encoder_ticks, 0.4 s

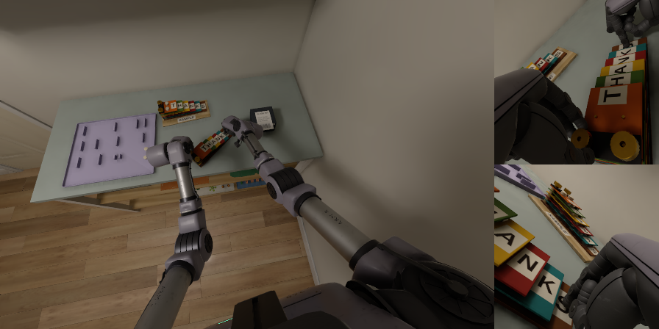R joints 44 -10 34 36 -31 -53, 717 -54 16, 29 20 -94, 78 52 35, 0, tips 21 44 80, 20 45 124, 5 43 75, -11 40 66, -27 37 60. L joints 25 -12 80 0 -70 -19, 616 144 76, 0 0 -100, -94 35 0, 20, tips 15 -27 125, 22 -62 126, 5 -62 126, -11 -40 66, -27 -38 59. Torso joints 557. Base. Head -17 69. Camera 214 -16 784, 35 -11 -93, -29 -96 0
2548,1931,2430,2463,1699,1440,0,21,44,80,20,45,124,5,43,75,-11,40,66,-27,37,60,2337,1911,2958,2053,1247,1834,20,15,-27,125,22,-62,126,5,-62,126,-11,-40,66,-27,-38,59,557,0,0,2048,1853,2831

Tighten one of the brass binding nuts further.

2549,1931,2421,2465,1705,1434,0,21,44,81,20,51,126,5,44,75,-11,40,66,-27,37,59,2360,1944,2945,2165,1203,1700,1,18,-60,112,21,-45,120,5,-48,119,-11,-40,63,-27,-38,56,557,0,0,2048,1855,2831
